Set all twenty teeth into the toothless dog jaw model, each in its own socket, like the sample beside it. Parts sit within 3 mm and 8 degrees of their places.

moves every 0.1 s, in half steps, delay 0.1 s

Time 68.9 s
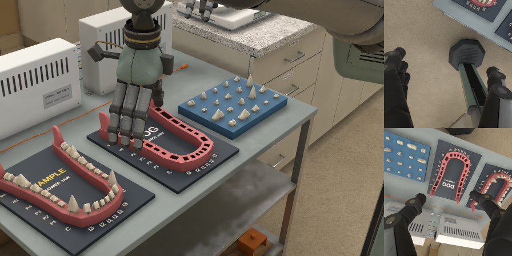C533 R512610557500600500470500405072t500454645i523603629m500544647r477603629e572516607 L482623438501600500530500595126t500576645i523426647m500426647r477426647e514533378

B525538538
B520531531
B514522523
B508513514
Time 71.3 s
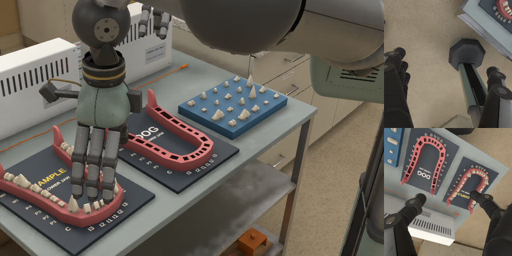C533 R488610530500600500483500402072t500454645i523603629m500544647r477603629e536516584 L473623409501600500518500598126t500576645i523426647m500426647r477426647e512533350

E446501
hold
hold
hold
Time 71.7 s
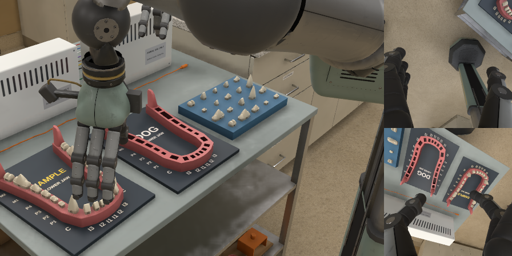C533 R488610530500600500482500402072t500454645i523603629m500544647r477603629e536516584 L473623409501600500518500598126t500576645i523426647m500426647r477426647e512533350

hold
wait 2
R502506501
R502514501
R504528501
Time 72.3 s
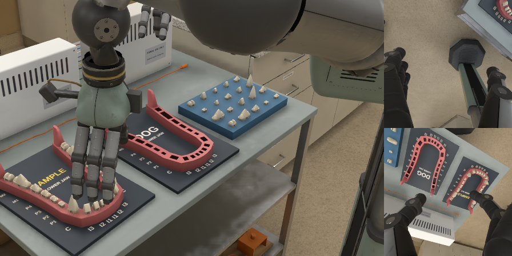C533 R488611530500600500482500402072t500454645i523603629m500544647r477603629e536516584 L473623409501600500518500598126t500576645i523426647m500426647r477426647e512533350

R506540502
R509550510500498500500
R514554520500496500500
R526556538500490500500
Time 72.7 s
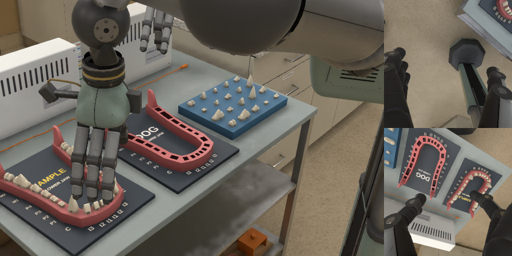C533 R489620532500600500483500401072t500454645i523603629m500544647r477603629e533520585 L473623408501600500518500598126t500576645i523426647m500426647r477426647e512533350

R538556557499486502500e527530542
R548556571499482502500e542544558
R554554578500480500500e552560566
R557556581500478500500
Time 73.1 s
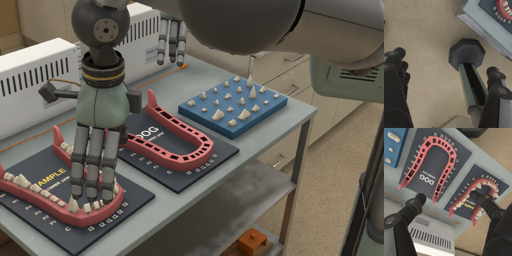C533 R497633544500600500495500400072t500454645i523603629m500544647r477603629e538528595 L473623408501600500518500598126t500576645i523426647m500426647r477426647e512533350

R553556580500478500500
R553556580500480500500e572566553
R552554577500480500500e575570545
R553556580502480501500e583572540
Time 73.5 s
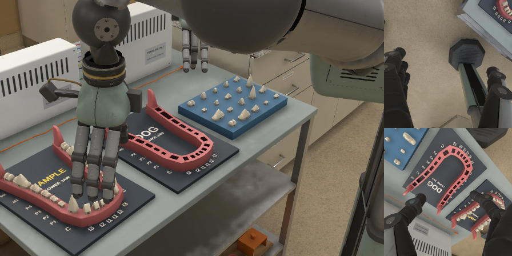C533 R506644560500600499509499400072t500454645i523603629m500544647r477603629e554542608 L473622409501600500518500598126t500576645i523426647m500426647r477426647e512533350

R554554578502478501500e583566529
R556556579500478500500e590566523
R552554577500480500500e584556514
R553556580502480501500e580544509
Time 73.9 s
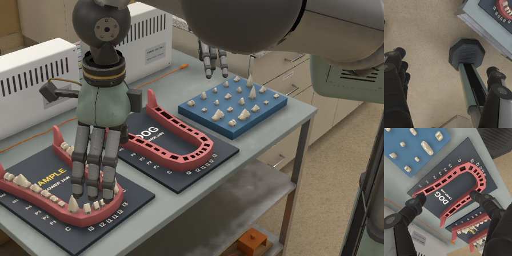C533 R519658579500600499526499403072t500454645i523603629m500544647r477603629e574557616 L473622409501600500518500598126t500576645i523426647m500426647r477426647e512534350

R552554579502478501500e577536501
R552554577502478501500e567528497
R553554575500478500500e560520495
R554548578500480500500e551512496
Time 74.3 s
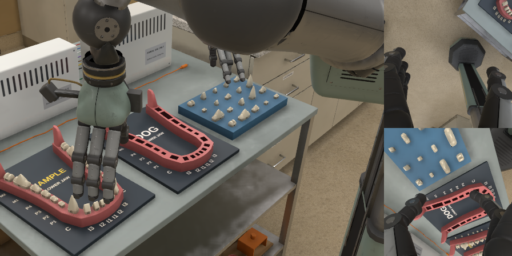C533 R529670597500600499541499409072t500454645i523603629m500544647r477603629e591566616 L473622409501600500518500598126t500576645i523426647m500426647r477426647e512534350

R554542578502480501500e544506495
R554528578502478501500
R552514577502478501500
R550504577500478500500
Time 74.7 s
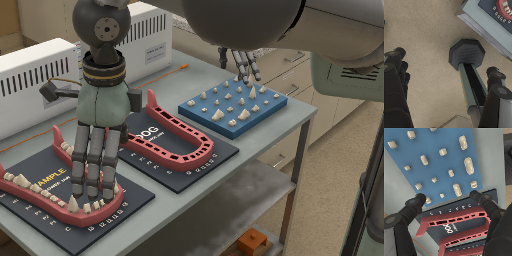C533 R541678615500600500555500416072t500454645i523603629m500544647r477603629e602567615 L473623409501600500518500598126t500576645i523426647m500426647r477426647e512533350

R552500577500480500500
R552498577502480501500
R552498577502480501500
R546496571500480500500
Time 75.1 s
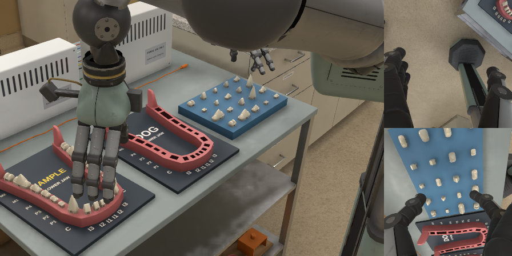C533 R552679632500600500567500426072t500454645i523603629m500544647r477603629e611568612 L473622409501600500518500598126t500576645i523426647m500426647r477426647e512533350

R541498560500482500500
R531498544500488500500
R520498527502492501500
R509496510502496501500
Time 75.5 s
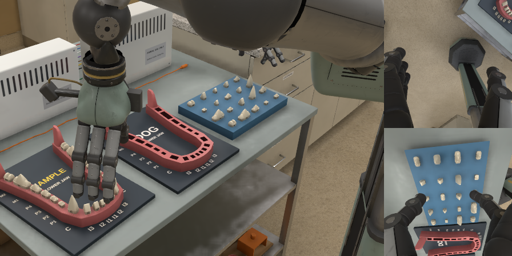C533 R559679644500600499575499434072t500454645i523603629m500544647r477603629e613567612 L473622409501600500518500598126t500576645i523426647m500426647r477426647e511533350

hold
R501498498
R501498498
hold
hold
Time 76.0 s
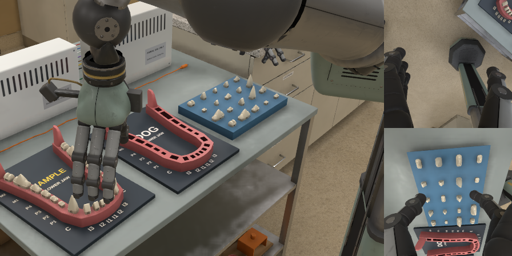C533 R560679645500600500576500435072t500454645i523603629m500544647r477603629e613567612 L473623409501600500518500598126t500576645i523426647m500426647r477426647e511533350

R500498496
hold
R500498496
hold
hold
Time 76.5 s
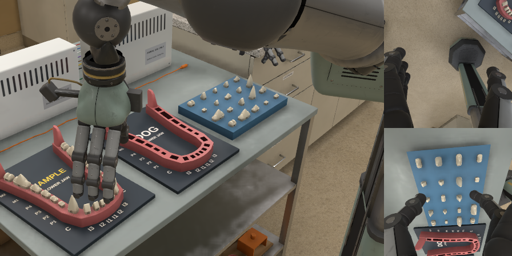C533 R560679645500600500576500435072t500454645i523603629m500544647r477603629e613567612 L473622409501600500518500598126t500576645i523426647m500426647r477426647e511533350

hold
R503494493t500503500m500496500
R504494489t500507500m500493500
R506506479t500510500m500490500
R507524471t500511500m500489500
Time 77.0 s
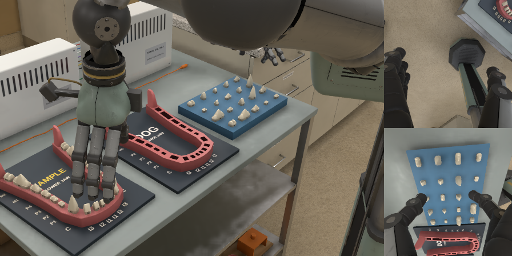C533 R560678644500600500576500435067t500456645i523603629m500541647r477603629e614567611 L473622409501600500518500598126t500576645i523426647m500426647r477426647e511533350

R509542465t500512500m500489500e495510502
R508554467t500512500m500488500e485506505
R507558471t500512500m500489500e471496510
R507554477t500504499i500499501m500495499r500499501e461492513
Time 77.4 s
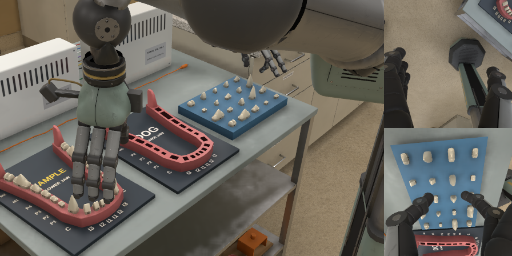C533 R561687638500600500576500435041t500469645i523603629m500527647r477603629e613568612 L473623409501600500518500598126t500576645i523426647m500426647r477426647e512533350

R506540485t500511497i500495504m500484495r500495504e465496513
R503524493t500503500i500499500m500498500r500499500
Rt500503500i500501499m500497500r500501499
R501500496t500509498i500498502m500489497r500498502
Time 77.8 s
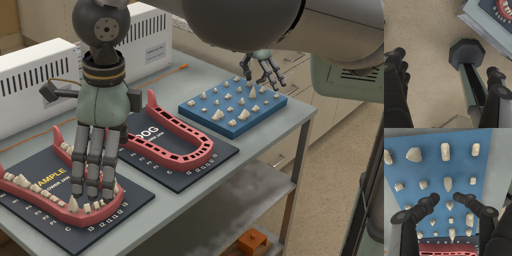C533 R562696634500600500576500435019t500478644i523600631m500515644r477600631e606567614 L473623409501600500518500598126t500576645i523426647m500426647r477426647e512533350

Rt500499500i500502499m500502501r500502499
Rt500499501m500506502
R501500498
R501512496
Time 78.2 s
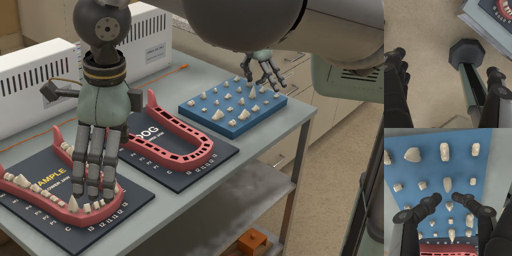C533 R562697634500600500576500435018t500480644i523602629m500516645r477602629e606567614 L473622409501600500518500598126t500576645i523426647m500426647r477426647e512533350

R504526495
R505540498
R504548500
R501542498
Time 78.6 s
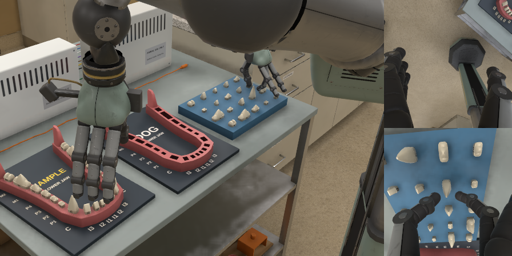C533 R562703634500600500576500435024t500478645i523603629m500520646r477603629e601568615 L473622409501600500518500598126t500576645i523426647m500426647r477426647e512533350

R501530498t500502500m500499500
R503518499t500505500m500495500
R503510499t500505500
R503504497t500505500m500495500
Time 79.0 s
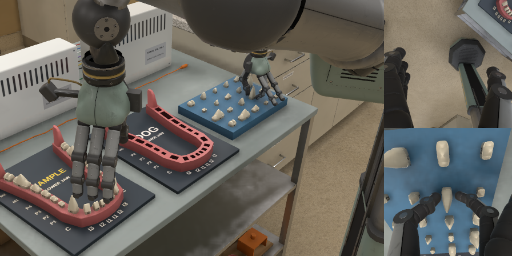C533 R562710634500600500576500435021t500480645i523603629m500518647r477603629e594571616 L473623409501600500518500598126t500576645i523426647m500426647r477426647e512533350

Rt500499500m500495500
Rt500502499m500498499
Rt500505498i500498502m500493497r500498502
Rt500507498i500494505m500493497r500494505
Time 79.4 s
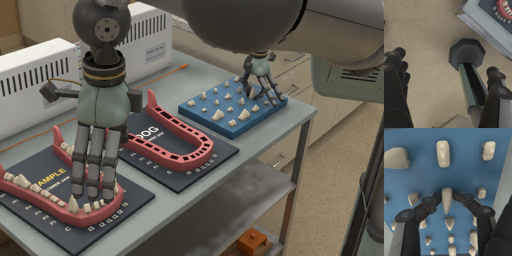C533 R562710634500600500576500435015t500482645i523603629m500515647r477603629e594571616 L473623409501600500518500598126t500576645i523426647m500426647r477426647e512533350

Ri500492506r500492506
Ri500493505r500493505
Ri500494505r500494505
Rt500504499i500493504r500493504
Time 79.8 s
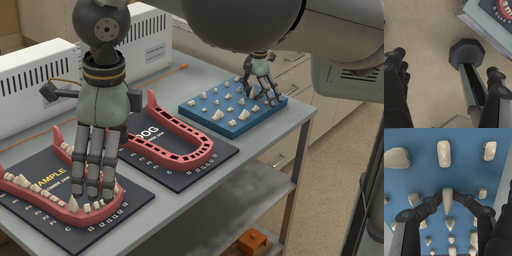C533 R562711634500600500576500435014t500483644i523595635m500514646r477595635e593571616 L473623409501600500518500598126t500576645i523426647m500426647r477426647e512533350

Ri500493504m500494498r500493504
R503498499i500497502r500497502
R501496498t500503499i500497502m500495498r500497502
R501492498i500498501m500496498r500498501
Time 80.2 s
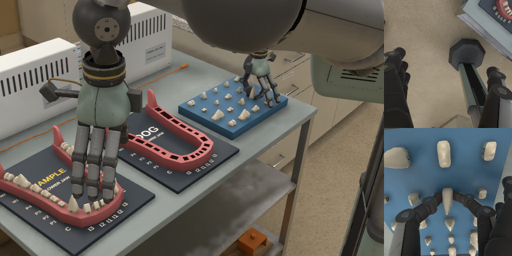C533 R562711634500600500576500435014t500483645i523588640m500514646r477588640e594571616 L473623409501600500518500598126t500576645i523426647m500426647r477426647e512533350

R501486496t500503499i500499500r500499500
R503480497i500502499r500502499
R503478497i500503498r500503498
R501472498
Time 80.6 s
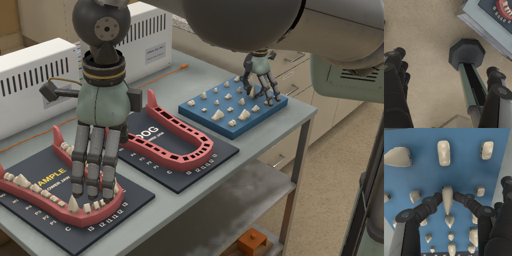C533 R562708634500600500576500435014t500483645i523587640m500515646r477587640e596570616 L473622409501600500518500598126t500576645i523426647m500426647r477426647e512533350

R499456497500502500500
R496442492500504500500e538478495
R488444476500508500500e530478494 Le499496502
R475454459500514500500
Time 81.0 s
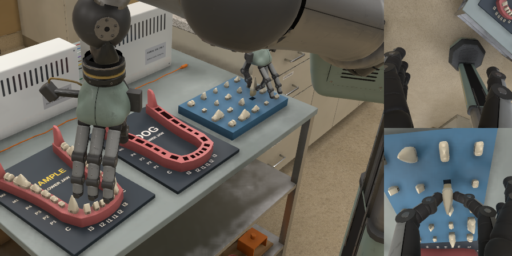C533 R562700633500600500575500434014t500483645i523589639m500515646r477589639e603567614 L473622409501600500518500598126t500576645i523426647m500426647r477426647e512533350

R461474438501522498500
R446488422500528500500
R441496412500530500500
R441498412500532500500
